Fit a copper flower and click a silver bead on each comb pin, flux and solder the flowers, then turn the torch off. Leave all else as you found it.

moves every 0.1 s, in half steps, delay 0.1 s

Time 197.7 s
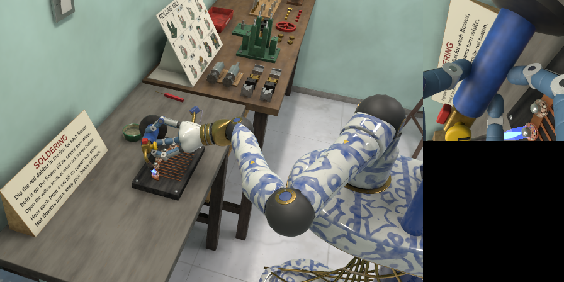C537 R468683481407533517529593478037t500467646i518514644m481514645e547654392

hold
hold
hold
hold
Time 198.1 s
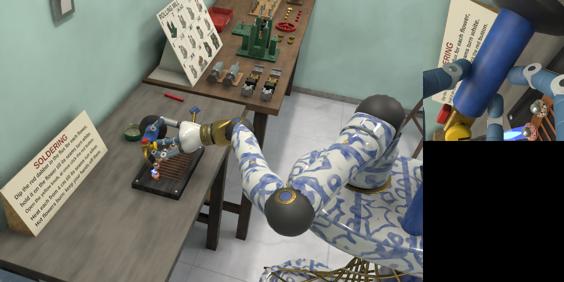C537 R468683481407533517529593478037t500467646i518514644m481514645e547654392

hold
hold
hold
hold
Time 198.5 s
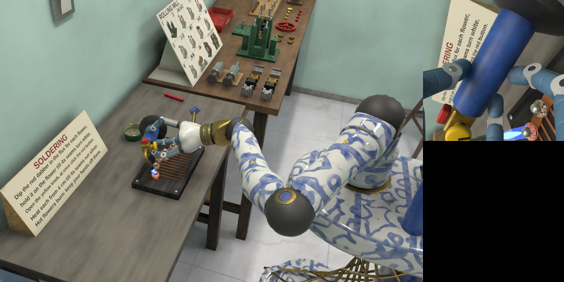C537 R468683481407533517529593478037t500467646i518514644m481514645e547654392

hold
hold
hold
hold
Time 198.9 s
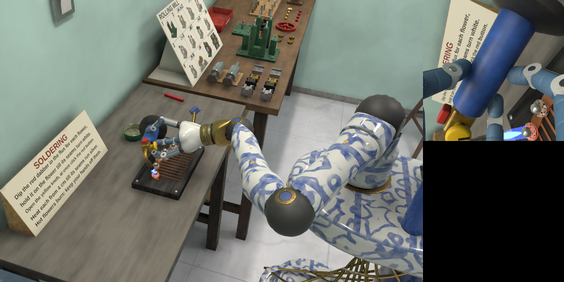C537 R468683481407533517529593478037t500467646i518514644m481514645e547654392

hold
hold
hold
hold
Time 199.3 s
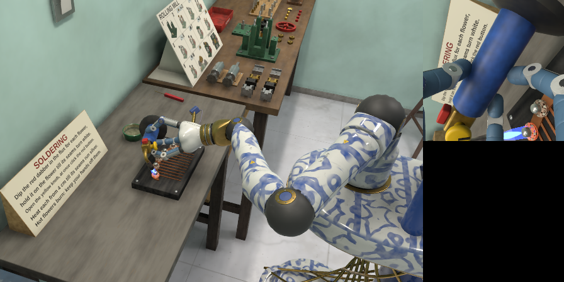C537 R468683481407533517529593478037t500467646i518514644m481514645e547654392

hold
hold
hold
hold
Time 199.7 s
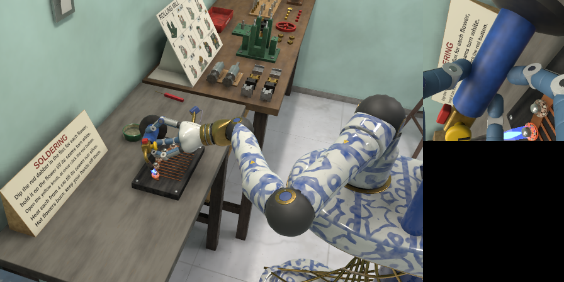C537 R468683481407533517529593478037t500467646i518514644m481514645e547654392

hold
hold
hold
hold
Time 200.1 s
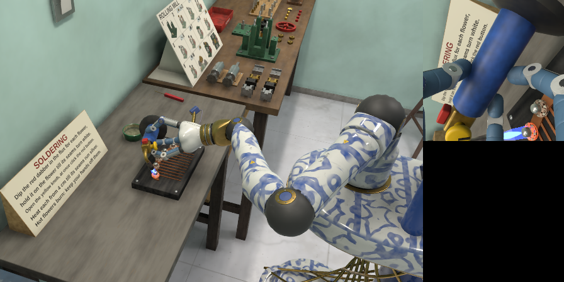C537 R468683481407533517529593478037t500467646i518514644m481514645e547654392

hold
hold
hold
hold
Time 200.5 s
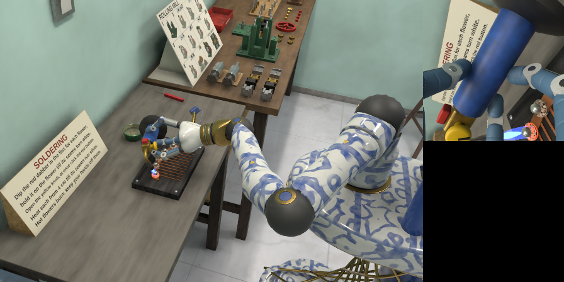C537 R468683481407533517529593478037t500467646i518514644m481514645e547654392

hold
hold
hold
hold
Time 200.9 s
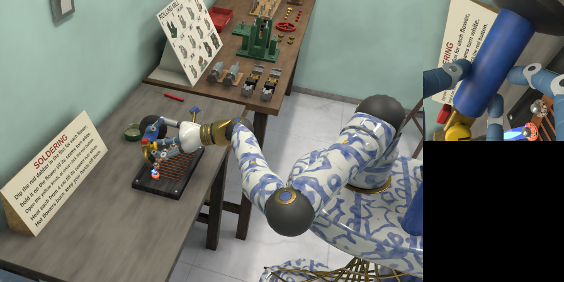C537 R468683481407533517529593478037t500467646i518514644m481514645e547654392

hold
R500498518e482494520
R496498537498498501500e461480537
R496500545e458482543
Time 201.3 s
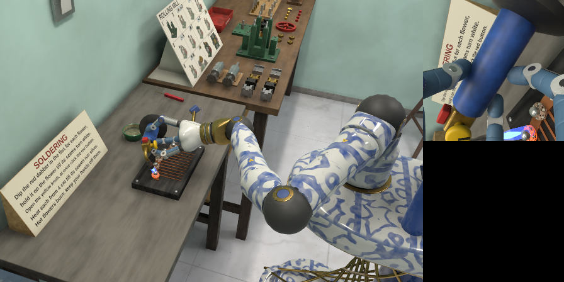C537 R467683485407532516529593478037t500467646i518514644m481514645e543652396

R499500540e469498538
R501496523
hold
hold
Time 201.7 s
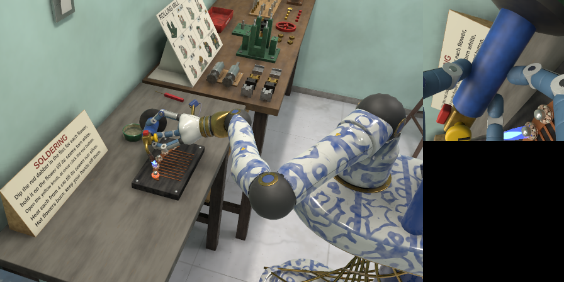C537 R467683490407532516529593478037t500467646i518514644m481514645e539652401

hold
hold
hold
hold
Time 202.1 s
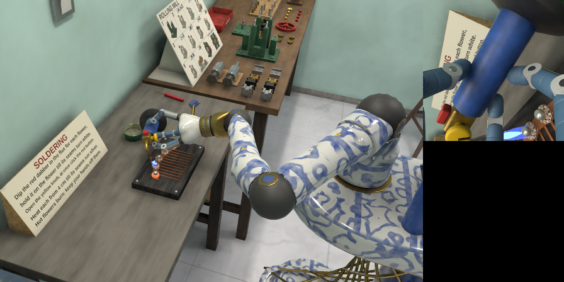C537 R467683490407532516529593478037t500467646i518514644m481514645e539652401

hold
hold
hold
hold
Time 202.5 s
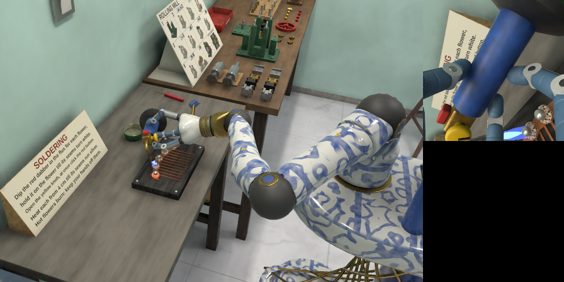C537 R467683490407532516529593478037t500467646i518514644m481514645e539652401

hold
hold
hold
hold
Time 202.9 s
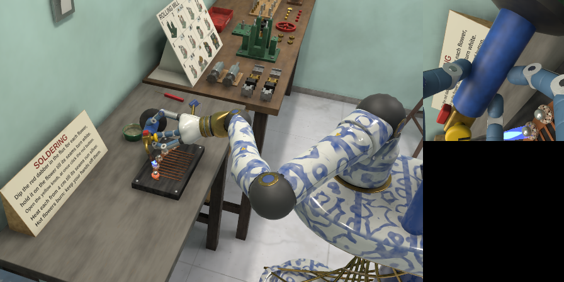C537 R467683490407532516529593478037t500467646i518514644m481514645e539652401

hold
hold
hold
hold
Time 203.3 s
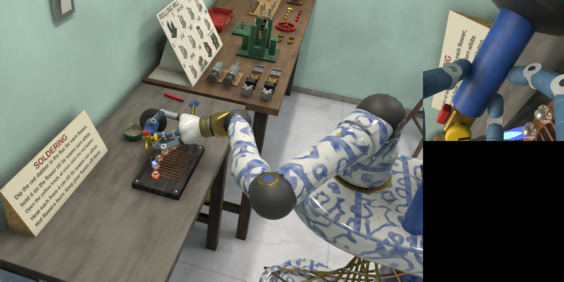C537 R467683490407532516529593478037t500467646i518514644m481514645e539652401

hold
hold
hold
hold
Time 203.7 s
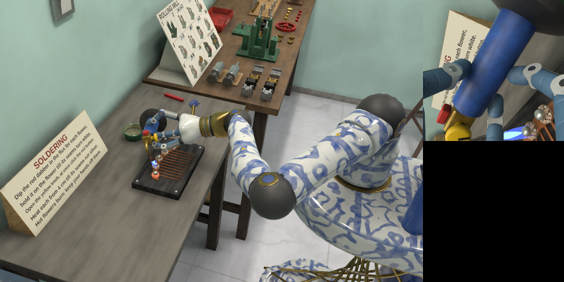C537 R467683490407532516529593478037t500467646i518514644m481514645e539652401

hold
hold
hold
hold
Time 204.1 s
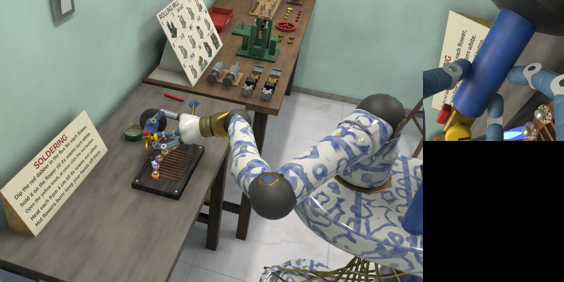C537 R467683490407532516529593478037t500467646i518514644m481514645e539652401

hold
hold
hold
hold
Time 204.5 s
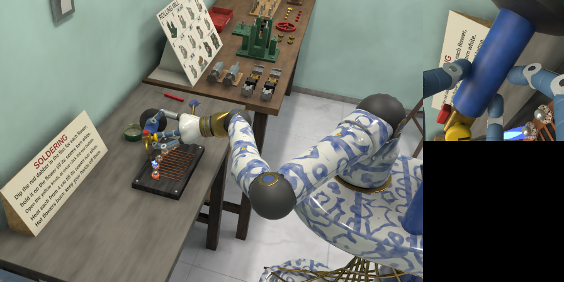C537 R467683490407532516529593478037t500467646i518514644m481514645e539652401

hold
hold
hold
hold
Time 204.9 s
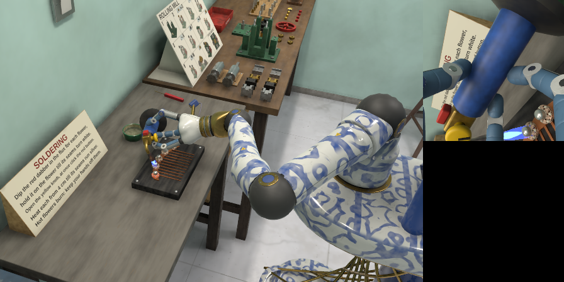C537 R467683490407532516529593478037t500467646i518514644m481514645e539652401

hold
hold
hold
hold
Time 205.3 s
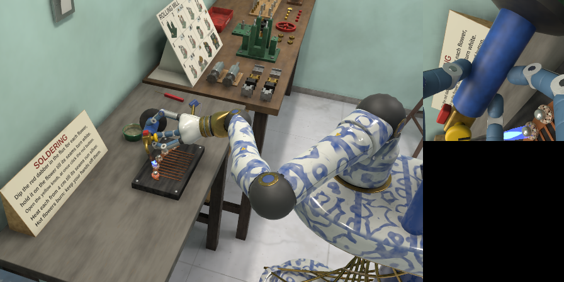C537 R467683490407532516529593478037t500467646i518514644m481514645e539652401

hold
hold
hold
hold
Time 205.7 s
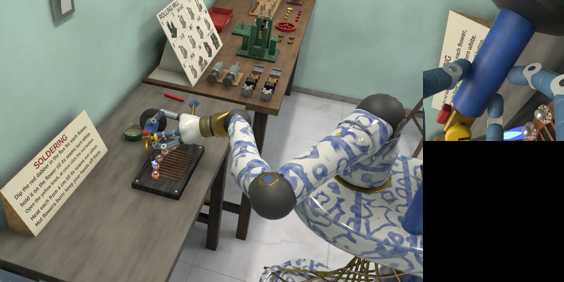C537 R467683490407532516529593478037t500467646i518514644m481514645e539652401

hold
hold
hold
hold
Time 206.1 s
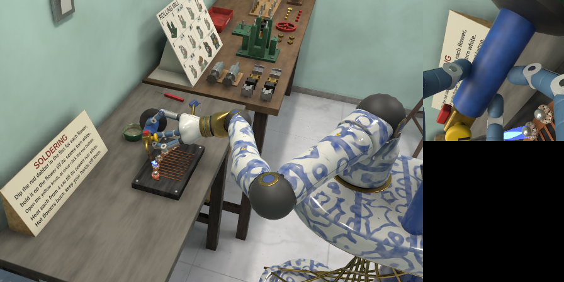C537 R467683490407532516529593478037t500467646i518514644m481514645e539652401

hold
hold
hold
hold
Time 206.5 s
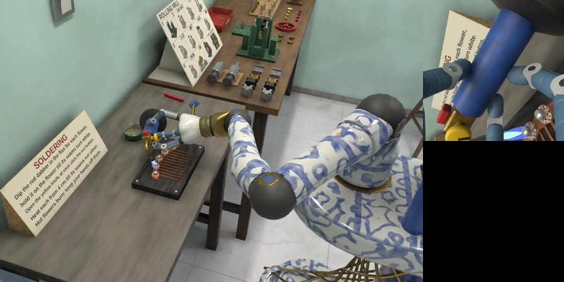C537 R467683490407532516529593478037t500467646i518514644m481514645e539652401

hold
hold
hold
hold
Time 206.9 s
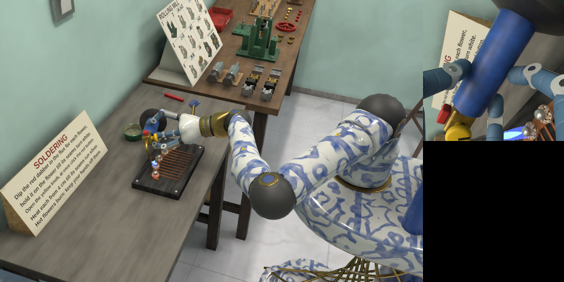C537 R467683490407532516529593478037t500467646i518514644m481514645e539652401

hold
hold
hold
hold
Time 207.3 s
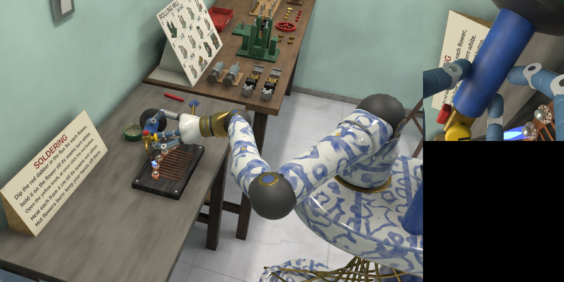C537 R467683490407532516529593478037t500467646i518514644m481514645e539652401

hold
hold
hold
hold
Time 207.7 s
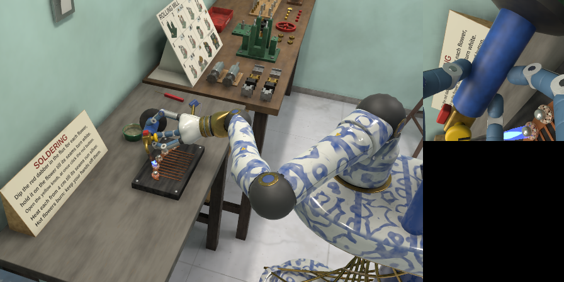C537 R467683490407532516529593478037t500467646i518514644m481514645e539652401

hold
hold
hold
hold
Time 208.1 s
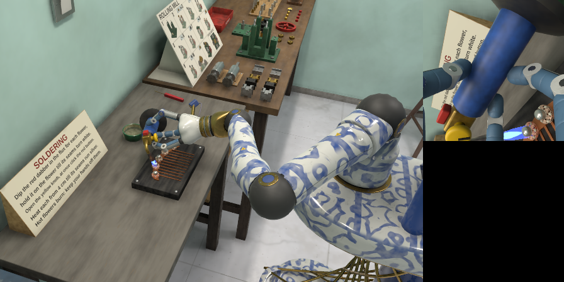C537 R467683490407532516529593478037t500467646i518514644m481514645e539652401

hold
hold
hold
hold
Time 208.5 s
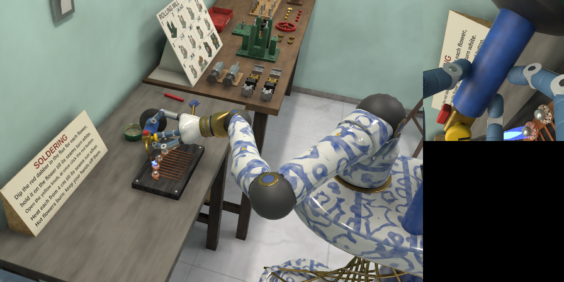C537 R467683490407532516529593478037t500467646i518514644m481514645e539652401

hold
hold
hold
hold
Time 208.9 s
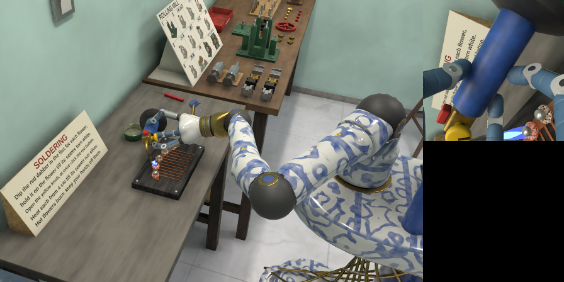C537 R467683490407532516529593478037t500467646i518514644m481514645e539652401

hold
hold
hold
hold
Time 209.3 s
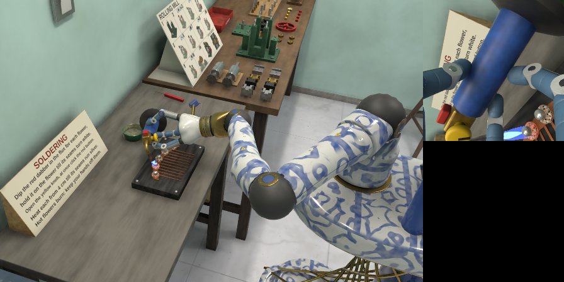C537 R467683490407532516529593478037t500467646i518514644m481514645e539652401

hold
hold
hold
hold
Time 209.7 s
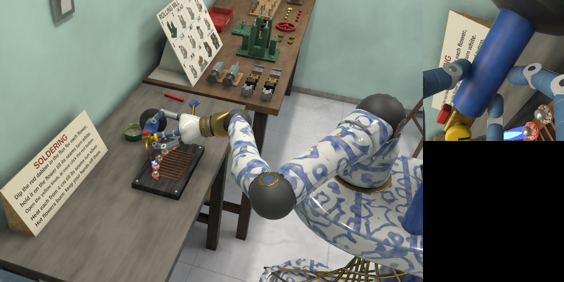C537 R467683490407532516529593478037t500467646i518514644m481514645e539652401

hold
hold
hold
hold
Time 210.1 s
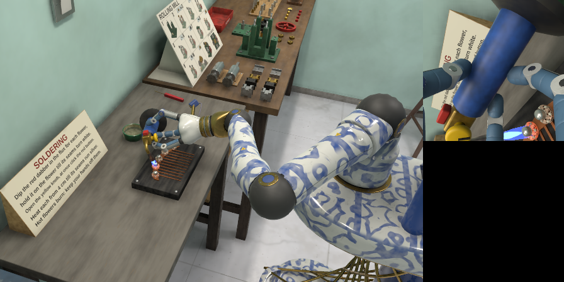C537 R467683490407532516529593478037t500467646i518514644m481514645e539652401

hold
hold
hold
hold
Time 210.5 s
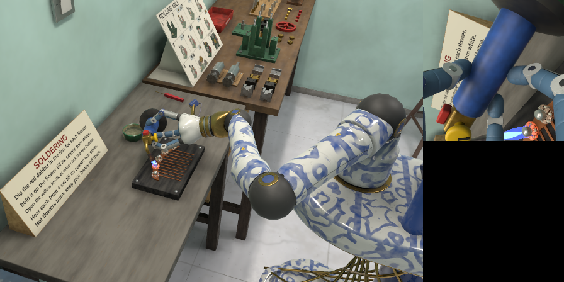C537 R467683490407532516529593478037t500467646i518514644m481514645e539652401

hold
hold
hold
hold
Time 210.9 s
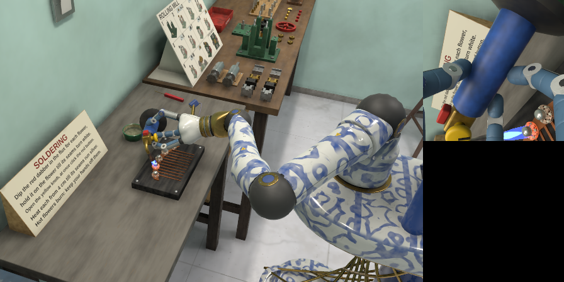C537 R467683490407532516529593478037t500467646i518514644m481514645e539652401

hold
hold
hold
hold
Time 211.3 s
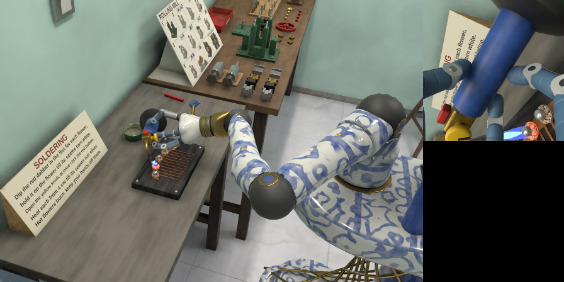C537 R467683490407532516529593478037t500467646i518514644m481514645e539652401

hold
hold
hold
hold
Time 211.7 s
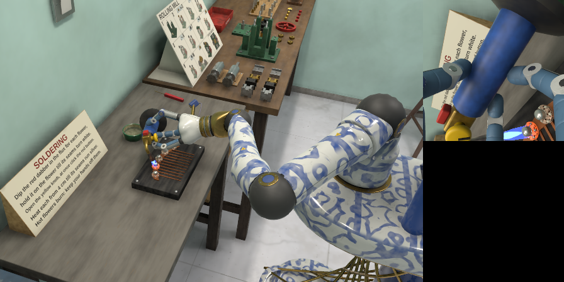C537 R467683490407532516529593478037t500467646i518514644m481514645e539652401

hold
hold
R504498517
R505498535500500500500
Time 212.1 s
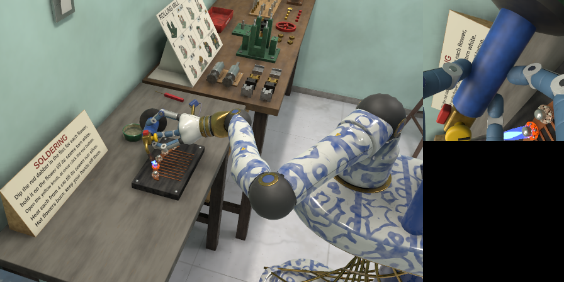C537 R467683492407532516528593478037t500467646i518514644m481514645e538652402

R506498542499498498500
R505496535
R505496522502500499500
R504498507
